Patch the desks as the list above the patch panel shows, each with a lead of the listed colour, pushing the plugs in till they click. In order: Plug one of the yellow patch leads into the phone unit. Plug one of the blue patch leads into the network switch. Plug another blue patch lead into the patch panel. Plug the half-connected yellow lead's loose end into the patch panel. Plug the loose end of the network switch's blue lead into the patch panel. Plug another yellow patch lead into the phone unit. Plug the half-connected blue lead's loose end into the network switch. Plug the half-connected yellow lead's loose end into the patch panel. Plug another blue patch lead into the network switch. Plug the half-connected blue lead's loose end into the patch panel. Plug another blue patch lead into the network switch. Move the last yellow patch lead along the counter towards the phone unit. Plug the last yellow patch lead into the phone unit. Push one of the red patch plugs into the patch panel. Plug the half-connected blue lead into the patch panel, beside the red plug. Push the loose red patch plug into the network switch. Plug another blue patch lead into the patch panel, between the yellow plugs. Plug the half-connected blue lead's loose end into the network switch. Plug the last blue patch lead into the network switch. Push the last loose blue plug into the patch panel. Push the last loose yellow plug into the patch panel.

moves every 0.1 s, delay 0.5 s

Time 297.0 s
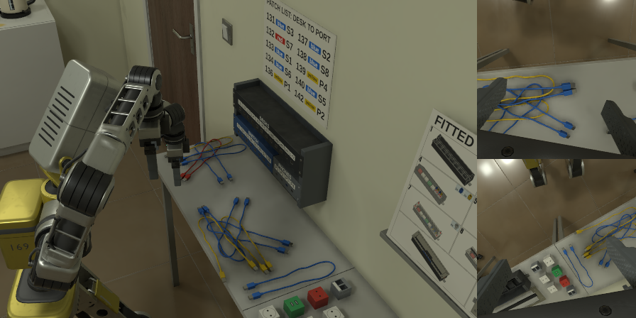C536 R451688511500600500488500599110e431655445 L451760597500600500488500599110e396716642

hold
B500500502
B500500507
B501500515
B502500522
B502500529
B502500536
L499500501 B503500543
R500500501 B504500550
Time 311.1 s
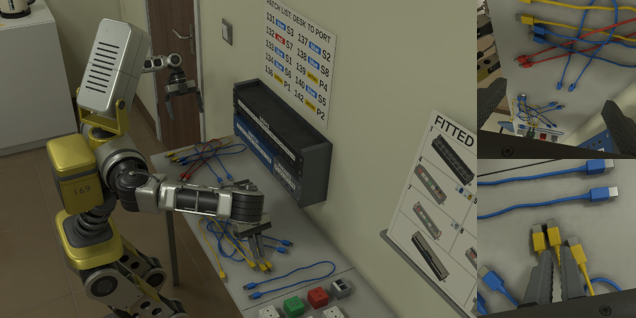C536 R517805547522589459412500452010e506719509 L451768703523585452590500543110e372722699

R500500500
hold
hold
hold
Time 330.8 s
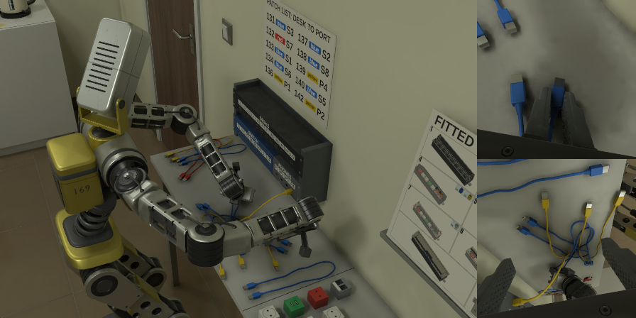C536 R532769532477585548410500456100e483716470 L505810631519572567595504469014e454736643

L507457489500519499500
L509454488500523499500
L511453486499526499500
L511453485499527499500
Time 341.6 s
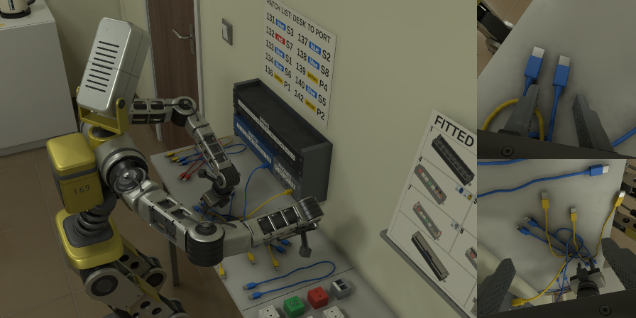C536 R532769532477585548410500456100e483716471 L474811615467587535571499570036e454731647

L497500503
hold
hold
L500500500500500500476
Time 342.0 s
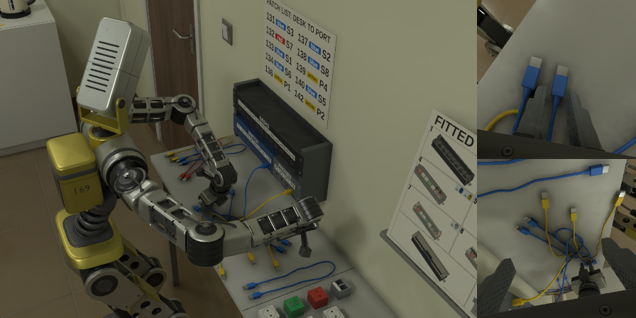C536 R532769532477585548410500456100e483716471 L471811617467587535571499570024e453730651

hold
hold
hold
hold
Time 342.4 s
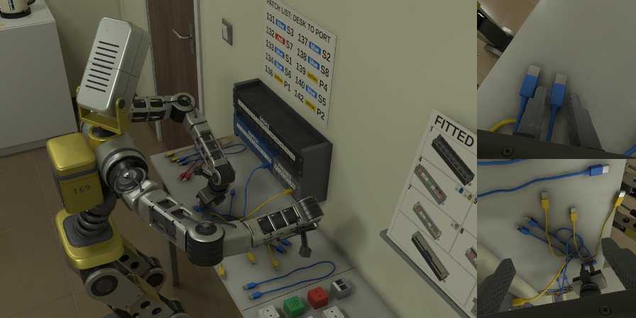C536 R532769532477585548410500456100e483716471 L470811618467587535571499570024e452730652

hold
L500494500
L502486500
L507478500
L512472501e502480499
L519466504e502478498
L525463506500502500500
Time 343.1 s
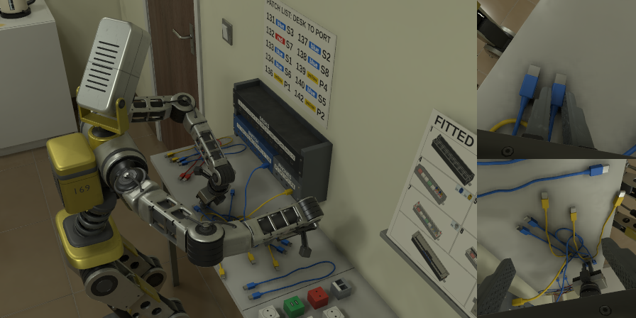C536 R532769532477585548410500456100e483716471 L470811618467587535571499570014e452730652

L528464508500506500500
L529466509500510500500
L528469508501516501500
L525471508502521501500
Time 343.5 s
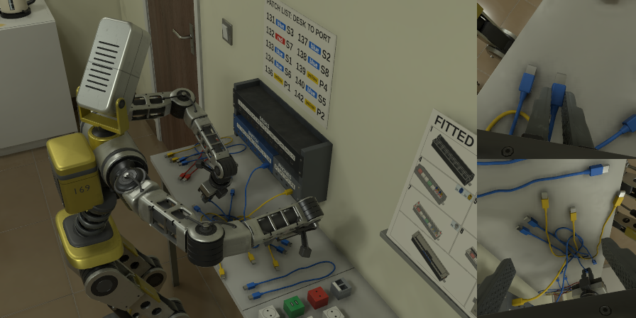C536 R532769532477585548410500456100e483716471 L473802619467588535571499570014e453724653

L521473506502525500500
L518472504501527500500e498478497
L513471501501528501500e496475499
L510470500502528501500
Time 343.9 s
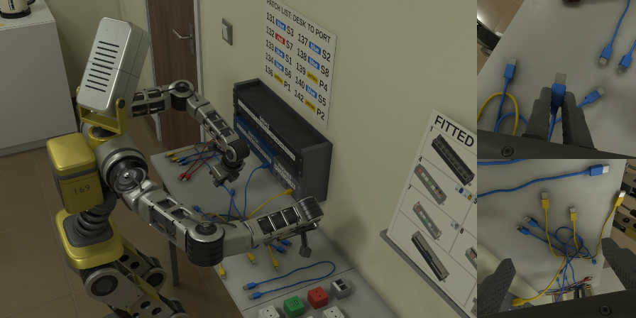C536 R532769532477585548410500456100e483716471 L485787622470588537577499564014e454716651

L507469498502528500500
L506468497502527500500
L506467496501527500500
L505467496501527500500
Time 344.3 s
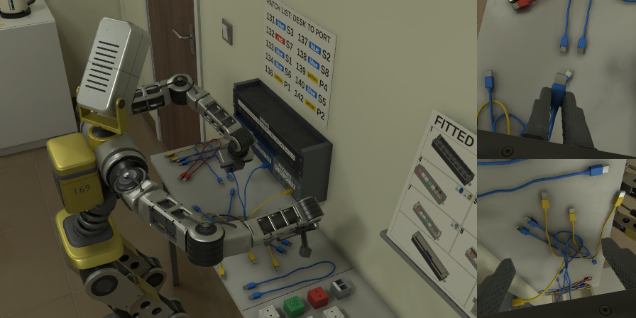C536 R532769532477585548410500456100e483716471 L494774625484587548594499533014e454709648

L505467496502527500500e486477510
L506468495502528500500
L507469495502528499500
L509472496501527499500
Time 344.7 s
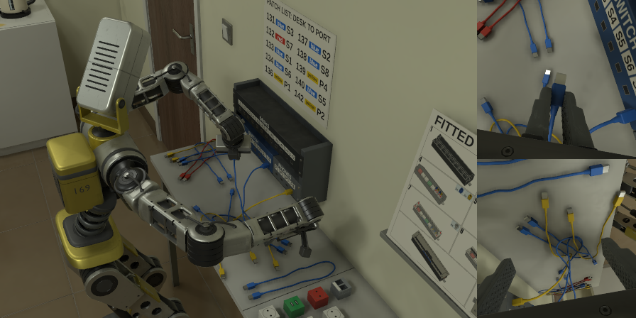C536 R532769532477585548410500456100e483716471 L498761624505585552600499492014e451698650

L514478499501527499500
L519486502501526499500
L522496504501523499500
L522505505501518499500
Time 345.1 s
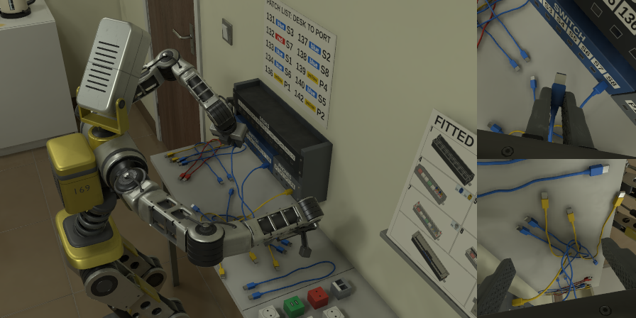C536 R532769532477585548410500456100e483716471 L500747622526584548588500452014e445689654

L519512506500512500500
L514516506500507500500e501508505
L510515504
L506511502
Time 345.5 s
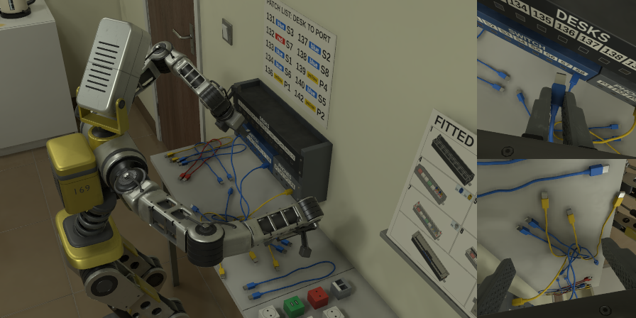C536 R532769532477585548410500456100e483716470 L506737621544582535562500421014e440687661

L502506501
hold
L500500500
hold
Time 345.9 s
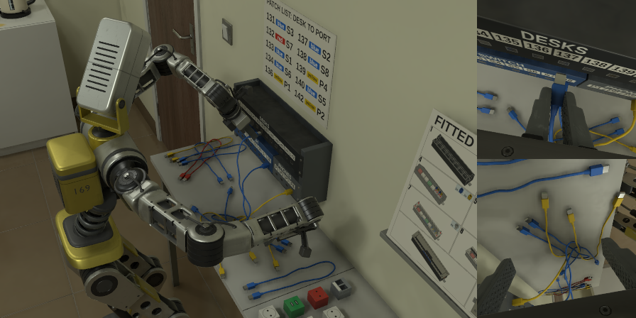C536 R532769532477585548410500457100e483716470 L514741624551582526545501411014e440691664

hold
hold
hold
hold
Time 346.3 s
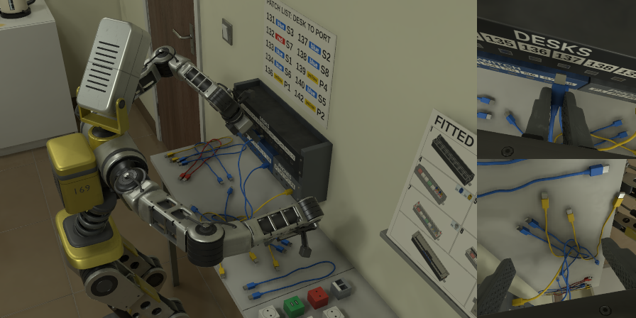C536 R532769532477585548410500457100e483716470 L516744624551582526545501411014e441692664

L502499501500501500500
L505499502
L507499503500501500500
L507500503
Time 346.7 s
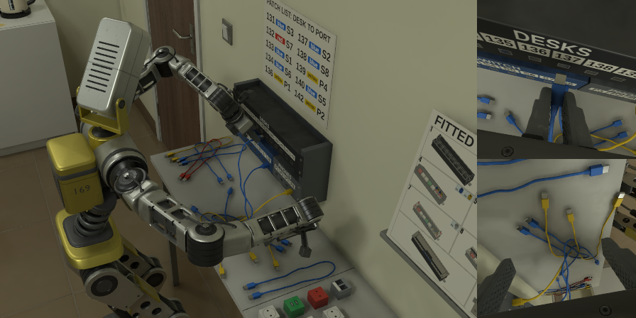C536 R532769532477585548410500457100e483716470 L516744624551582526545501411014e441693664

L507500503
L508500504
L510499505
L511499506
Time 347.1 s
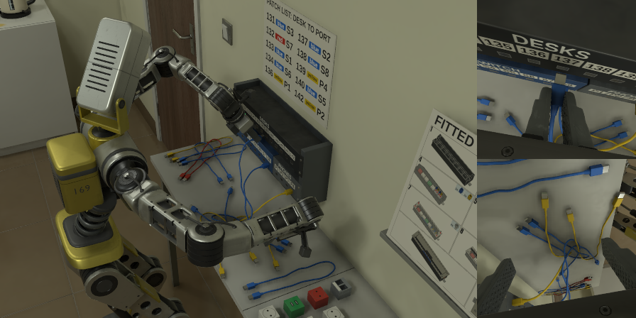C536 R532769532477585548410500456100e483716470 L517744625551582526544501410014e441693664

L512499506
L513499506
L509499505
hold
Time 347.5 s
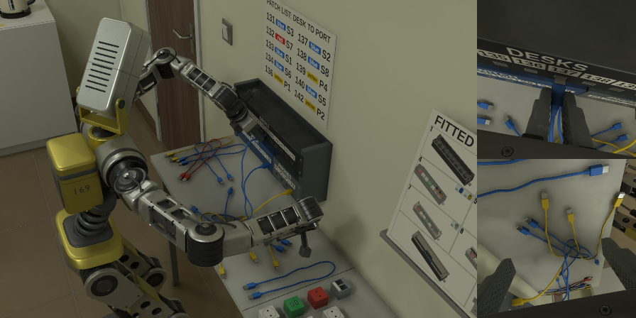C536 R532769532477585548410500456100e483716470 L519744626551582525543501410014e442694664

L506499503
L503499502
hold
L503499502
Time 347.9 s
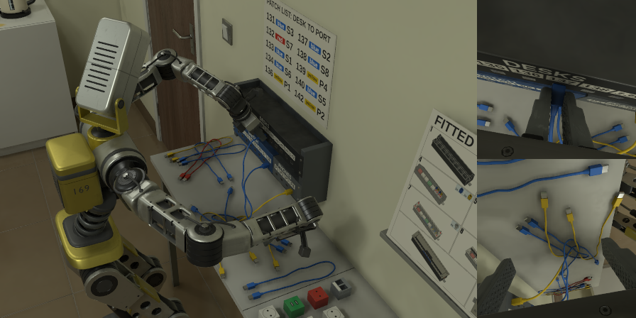C536 R532768532477585548410500456100e482716470 L521744627549583525543501410014e443695663

hold
hold
L501500500500500500500
hold
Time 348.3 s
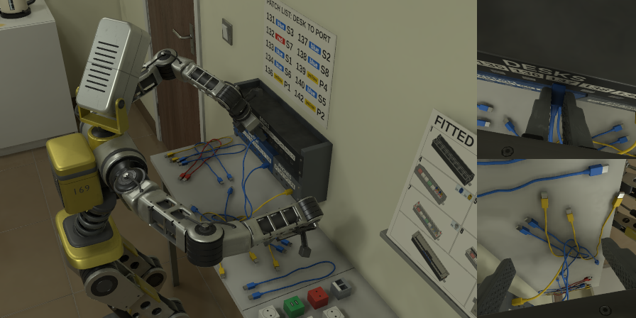C536 R532768532477585548410500457100e483716470 L521744627550583525543501410014e442694663

hold
hold
L500500500500500500500
hold
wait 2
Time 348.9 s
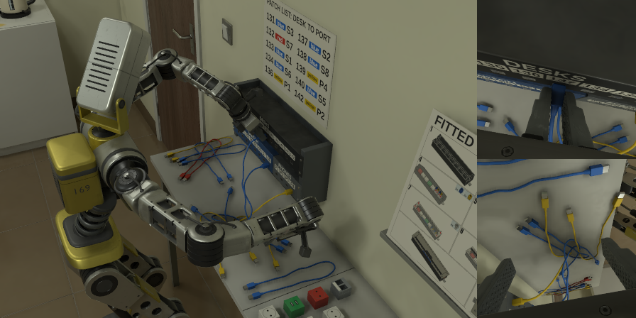C536 R532769532477585548410500456100e483716470 L521744627550583525543501410014e442694663

R500505503496502498460 L500500500500500500510
R500511507491504496460 L500499500500500500509
R499517510486505494460 L499494500500500498500
R499521513482507493468 L497488499
R498524515478508492500 L490484501500498501500
R498526516476509492500 L483484506499495503505
R497526516475509492500 L476489515496490506500
R497525516476509493500e529488541 L471497524494486509500
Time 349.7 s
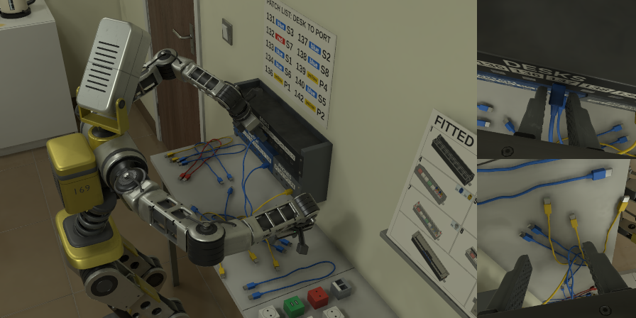C536 R532772534482590541408500460060e483716471 L521744627550583525543501410023e442694663

R497525515476509494500e529492547 L467508533492482512500
R498524513478509495500e526504547 L465516538490479513500
R497524511482507496500 L464519540488477513500
R497523509487505497500 L464520540488477512500e475512529
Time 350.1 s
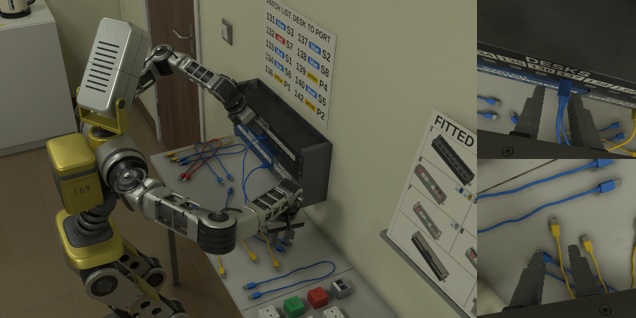C536 R531783540496599510404499471028e489713477 L516737628548584526548501412028e440691665

R498519505492503499500 L464519540487477511500e472513529
R499515501 L465519539486477510500e468516529
R500508500499500500500 L465519539485477508500e465518528
L466518538484477507500e461519526
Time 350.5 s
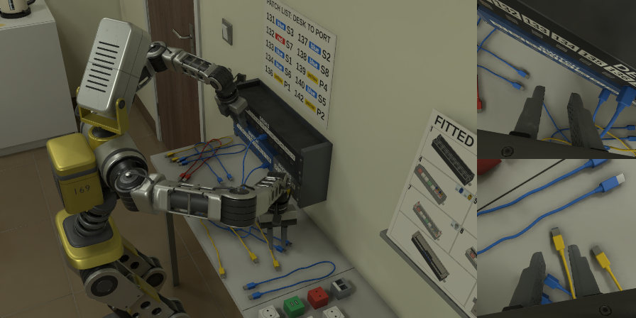C536 R530793547504597476401500484028e501711496 L501741643525594525570500429028e433692674

L467517538484478505500e459520523
L468518538484478504540e458519519
L469517538483478503540
R500500500 L470517538483477501540
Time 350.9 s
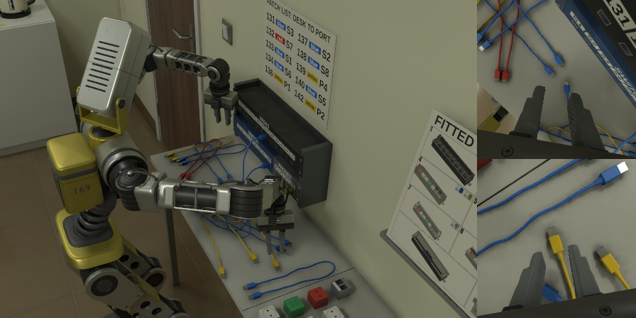C536 R529801548504594466401500488028e505715507 L486750660504599509590500457028e421698686

L470517538484477499539
L471516538484478498500
L473515536485479497500
L476514533486481497500
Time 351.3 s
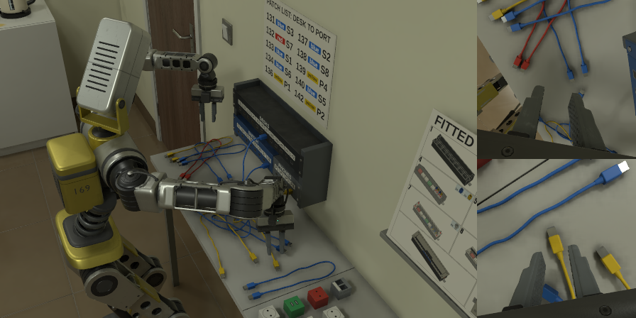C536 R529801548504594466401500487028e505715508 L471757676499599485599500490046e403707696

L482510526489485496500
L488507519493490497500
L494504510497495499500
L498501503499498500500
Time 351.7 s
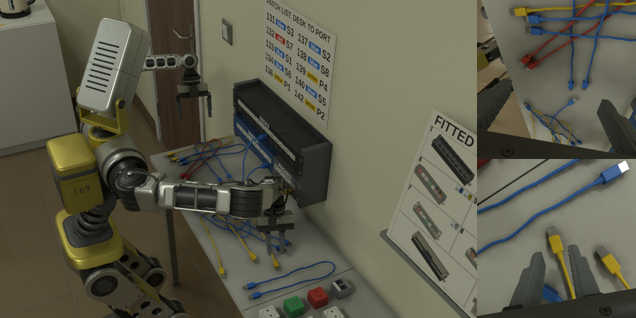C536 R529801548504594466401500487028e505715508 L458765693510592462597500524100e384715700

hold
hold
R500506498500496500497
R501512496499492500497
